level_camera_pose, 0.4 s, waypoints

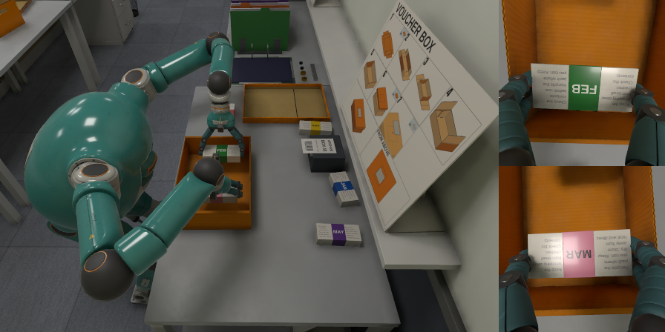R -104 781 651, -1 88 48, 100 1 0, 121, tips 0 -74 145, 12 64 147, -12 64 147. L -99 782 829, -1 96 -28, -100 -1 0, 120, tips 0 73 146, 12 -65 147, -12 -65 147. Base. Camera 871, -1 72 70, 100 1 0
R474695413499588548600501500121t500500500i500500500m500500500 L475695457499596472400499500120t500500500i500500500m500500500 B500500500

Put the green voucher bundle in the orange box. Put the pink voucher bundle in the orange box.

R474710413500588548600501500106t500535506i500466501m500465501 L475710457500596472400499500106t500466506i500534502m500534502
